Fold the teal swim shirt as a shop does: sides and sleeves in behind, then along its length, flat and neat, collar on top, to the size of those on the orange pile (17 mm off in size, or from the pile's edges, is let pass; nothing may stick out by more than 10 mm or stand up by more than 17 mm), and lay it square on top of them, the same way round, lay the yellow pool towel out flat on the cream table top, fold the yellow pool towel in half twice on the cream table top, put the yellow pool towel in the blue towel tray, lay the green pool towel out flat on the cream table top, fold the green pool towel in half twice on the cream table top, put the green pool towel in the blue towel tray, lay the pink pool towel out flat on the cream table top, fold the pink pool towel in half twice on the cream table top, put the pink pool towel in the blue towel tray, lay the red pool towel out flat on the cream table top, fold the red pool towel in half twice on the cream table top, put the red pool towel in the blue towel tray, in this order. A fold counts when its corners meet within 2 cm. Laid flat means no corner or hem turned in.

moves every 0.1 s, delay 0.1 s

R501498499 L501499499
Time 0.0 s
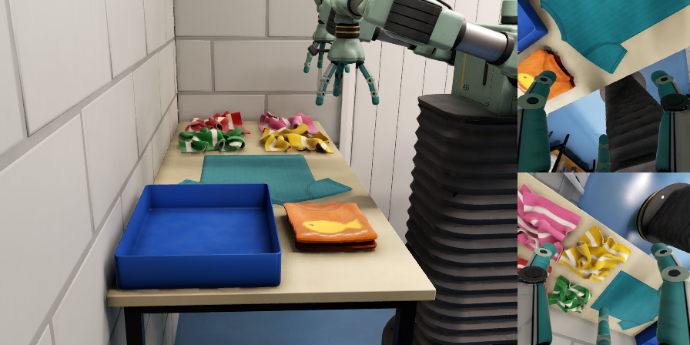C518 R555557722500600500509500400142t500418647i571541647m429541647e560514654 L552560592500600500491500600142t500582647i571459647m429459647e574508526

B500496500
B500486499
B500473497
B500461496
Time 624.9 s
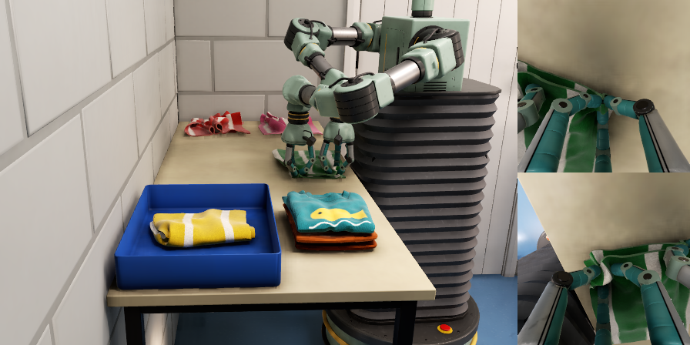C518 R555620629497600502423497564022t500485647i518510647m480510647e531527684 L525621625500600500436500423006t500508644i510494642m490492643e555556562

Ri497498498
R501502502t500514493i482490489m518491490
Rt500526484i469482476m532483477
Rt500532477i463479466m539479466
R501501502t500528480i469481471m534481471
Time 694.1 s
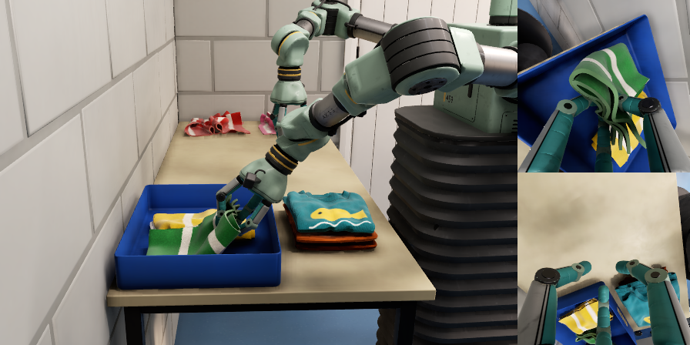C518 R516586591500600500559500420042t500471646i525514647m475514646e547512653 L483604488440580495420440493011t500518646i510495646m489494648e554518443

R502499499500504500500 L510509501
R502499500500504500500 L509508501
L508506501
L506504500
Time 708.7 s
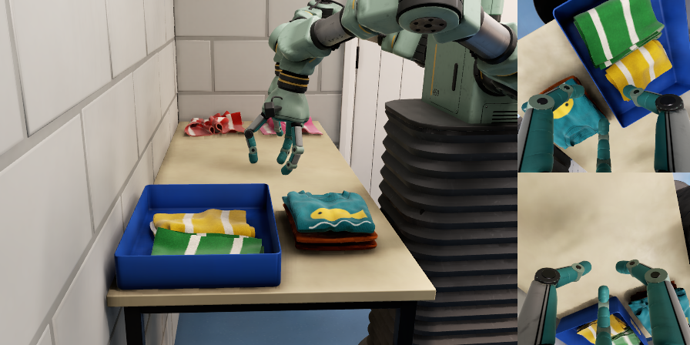C518 R515586616500600500554500416042t500471646i525514647m475514646e546512675 L504578515479598498403479492065t500541646i535480646m465480646e561497463

B498436499
B498433499
B497431499
B497431498
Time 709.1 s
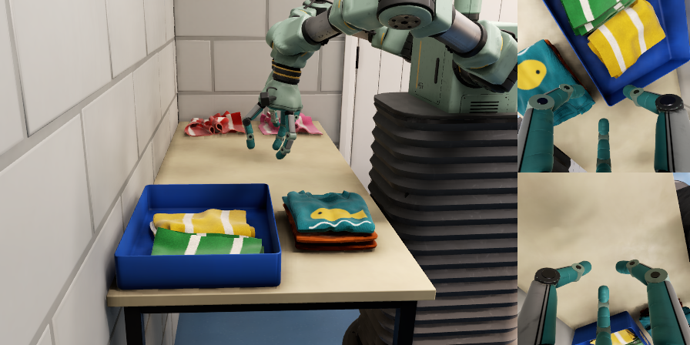C518 R513586644500600500554500416042t500471646i525514647m475514646e544512702 L503578542479598498403479492065t500541646i535480646m465480646e560498490

B498432498
B498435499
B498438499
R501498498 B498443499
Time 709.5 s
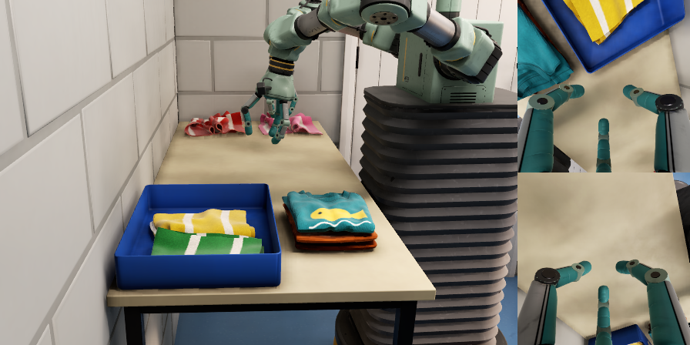C518 R512586674500600500553500415042t500471646i525514647m475514646e544512731 L501578572479598498403479492065t500541646i535480646m465480646e558498519

B498448499
B498454499
B498462499
B499470500
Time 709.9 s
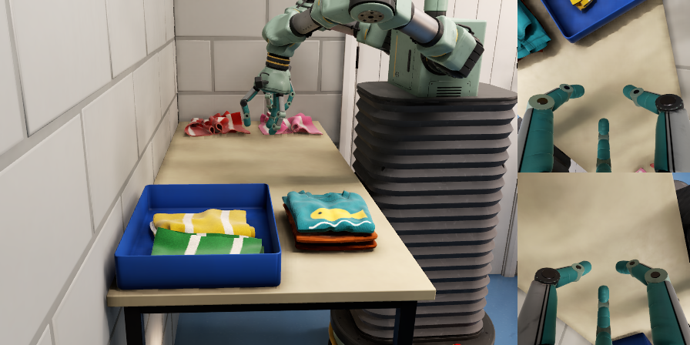C518 R511586695500600500553500415042t500471646i525514647m475514646e543512754 L500578594479598498403479493065t500541646i535480646m465480646e557498542

B499478500
B500487500
hold
hold
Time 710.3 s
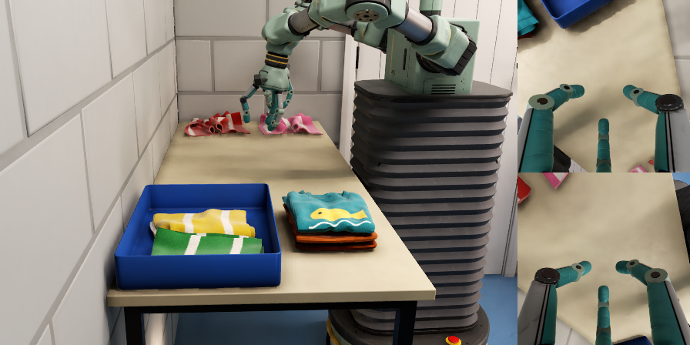C518 R511586704500600500553500415042t500471646i525514647m475514646e542512764 L499578602479598498403479493065t500541646i535480646m465480646e556498551

hold
hold
hold
hold
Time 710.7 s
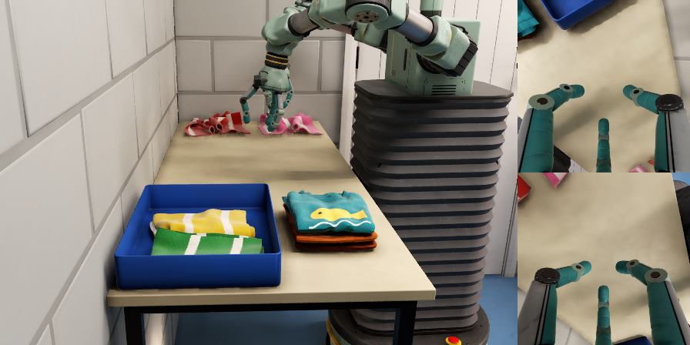C518 R511585702500600500553500415042t500471646i525514647m475514646e542512764 L499578601479598499403479493065t500541646i535480646m465480646e556498552

hold
hold
hold
R501499501500499500500 L503498501500503500500t500495500i495503500m505503500
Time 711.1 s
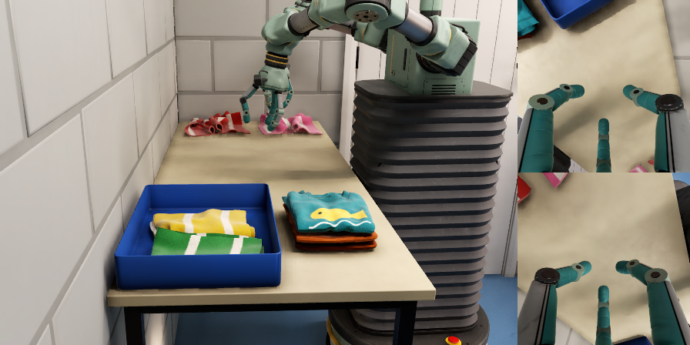C518 R511586703500600500553500415042t500471646i525514647m475514646e542512764 L499578602479598498403479493065t500541646i535480646m465480646e556498552

R501499504 L506498502499505499500i496502500m504502500
R501500506500498500500 L508497504498508499500t500491498i488507497m512507497
R501500508500497500500 L510497505498510499500t500498500i498501500m502501500
R500500508500496500500 L511497506498512498500t500496501i497502501m503502501
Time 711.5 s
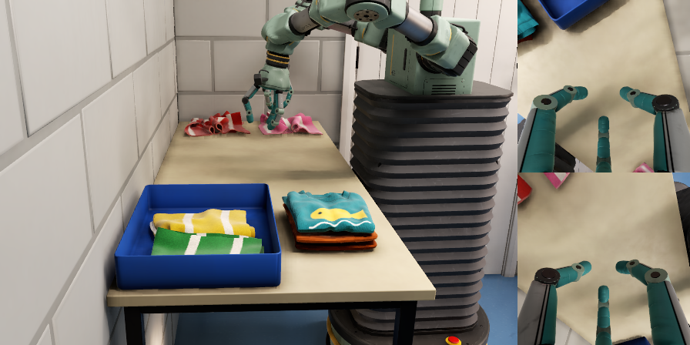C518 R511586704500600500554500416042t500471646i525514647m475514646e543512765 L501578602479598498402479498050t500534646i528484645m472484645e556497552

R500500509500496500500 L512497506497513498500t500498501i499501501m501501501
R500501510500495500500 L513497507497514498500t500496501m503502501
R500501511500495500500 L514497508497516498500t500489496i486508495m513508495
R500501512500495501500 L515497509497517498500t500478491i473515486m527515486
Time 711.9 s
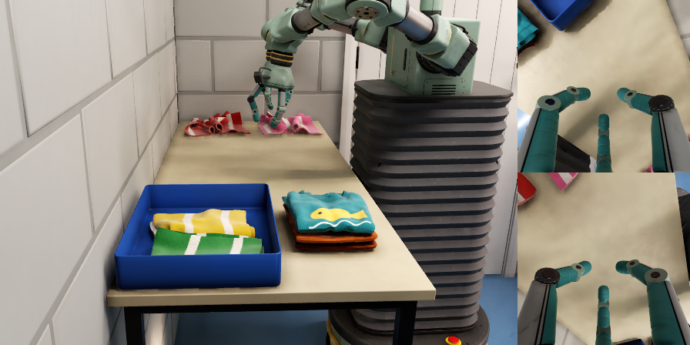C518 R511586707501600500558500419042t500471646i525514647m475514646e544512767 L504577604481598498403482513045t500531647i527485646m474485646e556496552

R500501512500495501500 L515496510497518497500t500501500i501499501m499499500
R500502513500494500500 L516496511497519497500
R500503513500494500500 L517497512497520497500
R499503514500494500500 L517497512497521497500t500505502m492496503
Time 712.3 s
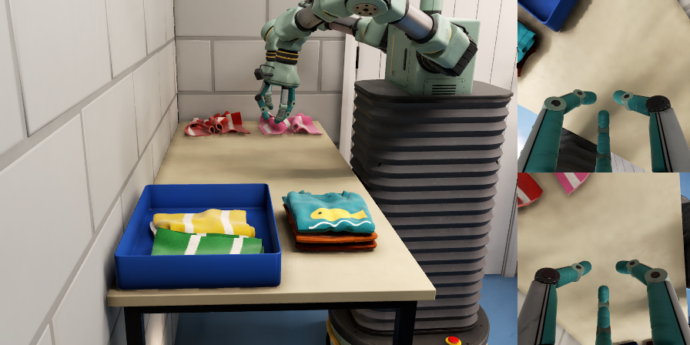C518 R510587711500600500563500422042t500471646i525514647m475514646e546513769 L509576608484599498407485533035t500527646i521488645m479488645e556494554

R499503514500494500500 L518497513497522497500
R499503514500493500500 L518497514497523498500
R499503514500493500500 L519498514497523498500
R499504514500493501500 L519498515497524498500
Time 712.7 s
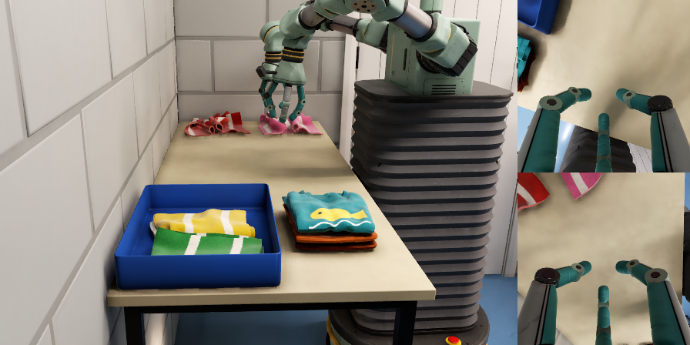C518 R510589716500600500568499427042t500471646i525514647m475514646e548514772 L514576612486599499417489555043t500530647i525485646m475486646e556493555

R499504515501493501500 L519498515497524497500
R499505515501493501500 L519498516497524497500
R500505515500493500500 L519498517498524497500
R500505514500493500500 L519499517498525497500e495495512
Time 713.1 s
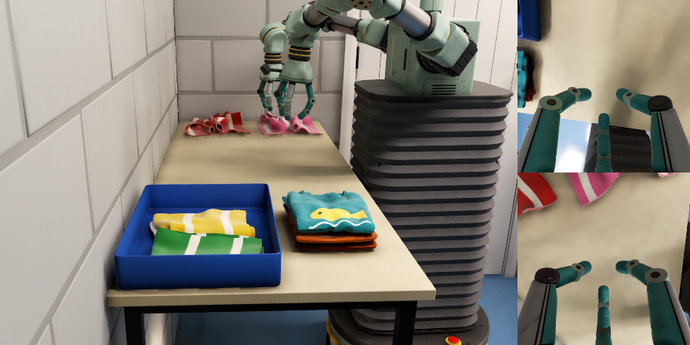C518 R509590720500600500574500432042t500471646i525514647m475514646e551515775 L520576617489599498434494575043t500530647i525485647m474486646e555491558

R500505514500494501500 L519499517499525498500e496495511
R499505513499494501500 L519500518499525498500
R499505513499494502500 L519500518499524498500
R499506513499493502500 L518500519499524497500
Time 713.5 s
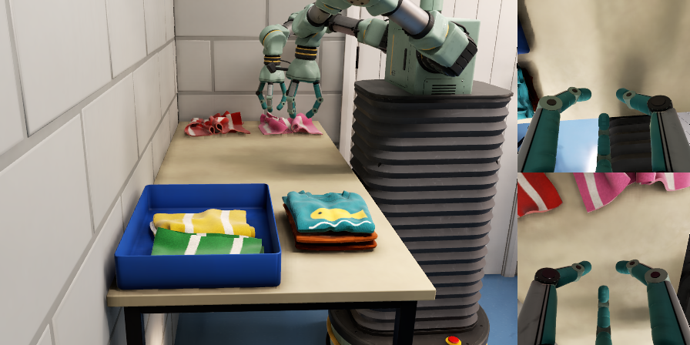C518 R509592725499600499578500438042t500471646i525514647m475514646e553516777 L526576623491600500457496590043t500530647i525485647m474486646e554489562

R499506513499493502500 L517500519499524497500
R499506513499494502500 L516500519499523498500
R499506512499494503500 L516500519499523498500
R499506511498494503500 L516501519499522498500
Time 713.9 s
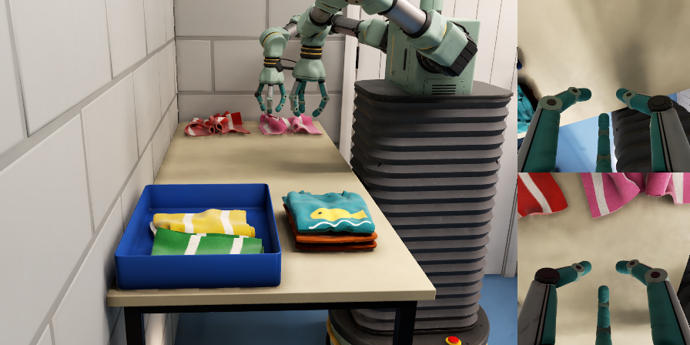C518 R508595729497600498583501444042t500471646i525514647m475514646e556518780 L531576629493600500482499598043t500530647i525485647m474486646e552488566

R499506510498494503500 L516501519499522498500
R499506510498495503500 L515501519499521498500
R499506510498495503500 L514501518499520498500
R499506509499495503500 L513501517500519498500
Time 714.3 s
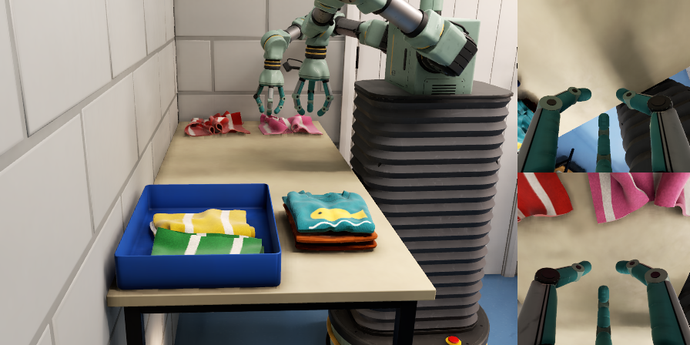C518 R507597733494600495586503449042t500471646i525514647m475514646e559520783 L536577635496600500506500600043t500530647i525485647m474486646e550488572

R499506509499495503500 L513501516500518498500
R500505507499496503500 L512501515500517498500
R500505507498496502500 L512501515500515498500
R500504506498497502500 L510501514500514498500
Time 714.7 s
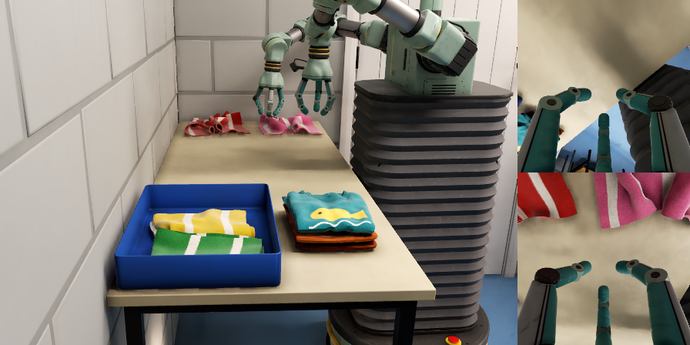C518 R506600736491599494588505453042t500471646i525514647m475514646e561522785 L539577641498600500526500597043t500530647i525485647m474486646e547488577

R500504506499497502500 L509501512500513499500
R500503504499497502500 L508501510500511499500
R500502504 L507500508500509499500
R500501502 L505500506500506499500
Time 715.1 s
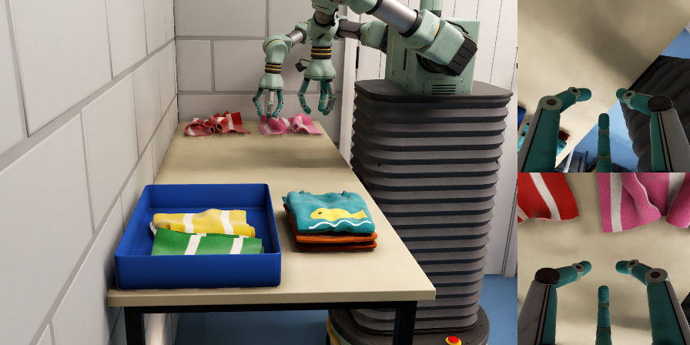C518 R506601738490599492590505457042t500471646i525514647m475514646e563523787 L542578645500600500539500592043t500530647i525485647m474486646e546488581

hold
hold
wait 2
R501499500500500501500 L501499498500498500500
R501499501 L501499498500495500500
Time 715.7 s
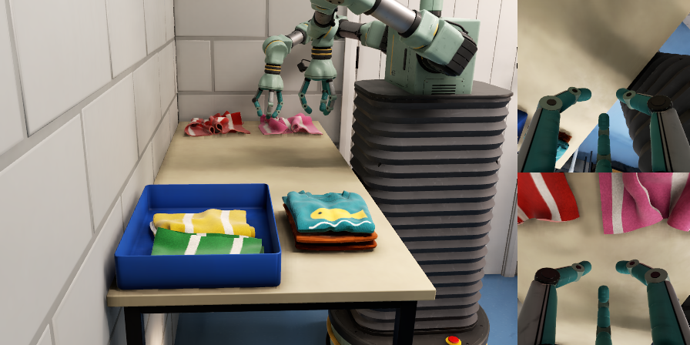C518 R506602738490599491590506457042t500471646i525514647m475514646e564524787 L543578646500600500542500591043t500530647i525485647m474486646e545489583

R501499502 L501499498500492500500
R500499502 L501499498500490500500
R500499503499500501500 L501499498500489501500
R499500503 L501499497500488501500
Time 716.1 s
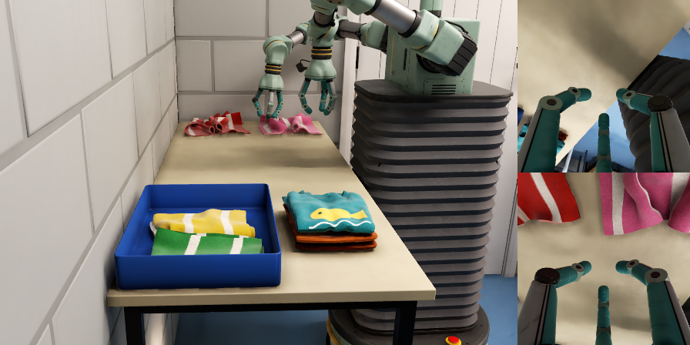C518 R506602739489599491590506457042t500471646i525514647m475514646e564524788 L543578646501600500536500593043t500530647i525485647m474486646e545489582

R500500503 L501499497500487500500e501498499
R500500504 L501498497500485500500
R500500504500500501500 L501498497500484500500
R499500504 L501499497500483500500
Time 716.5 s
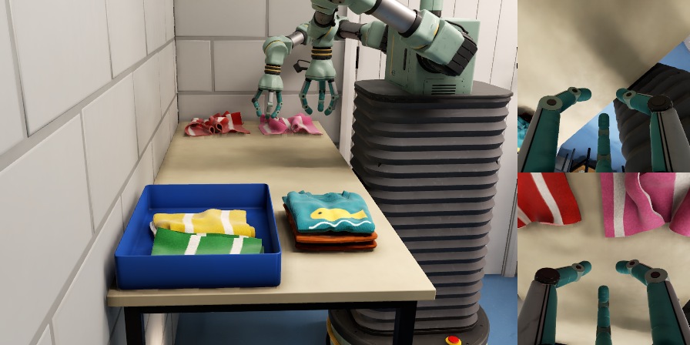C518 R505602740488599490590506457042t500471646i525514647m475514646e565524788 L542578645500600500523500597043t500530647i525485647m474486646e546488582

R499500504 L501499497500482500500
R499501504499500501500 L501499496500482500500
R499501505 L501499496500481500500
R499501505499500501500 L501499496500480500500
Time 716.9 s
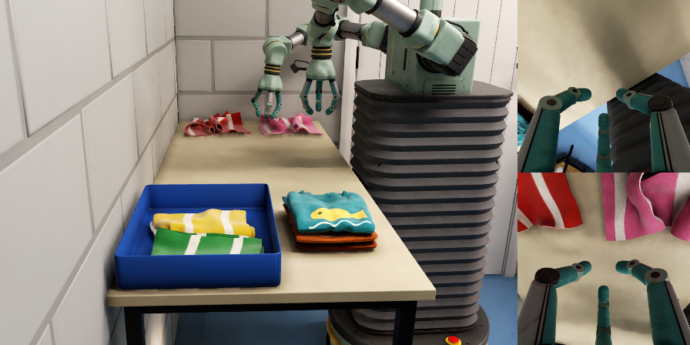C518 R504603742487599490590507457042t500471646i525514647m475514646e566525789 L542578645500600500503500600043t500530647i525485647m474486646e546488581

R499501505 L501499496500479500500
R499501505500500502500 L501499496500478500500
R499501504 L501499496500478501500
R499502504 L501499496500477501500
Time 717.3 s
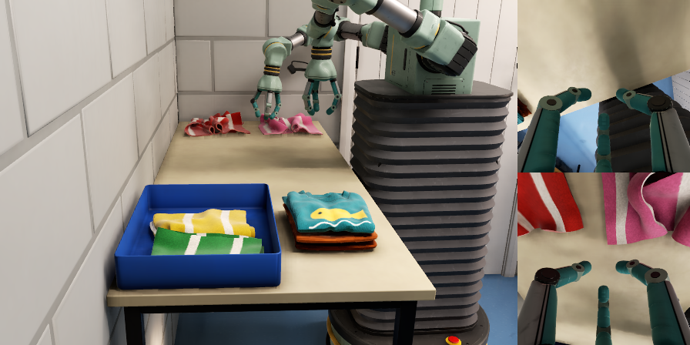C518 R504604743487598489590507457042t500471646i525514647m475514646e567526789 L542578644501600500481500598043t500530647i525485647m474486646e546489580

R499502504499500501500 L501499496500477500500
R499503505499500501500 L501499496500476500500
R500502505499500501500 L501499496500476500500
R500503505 L501499496500476500500
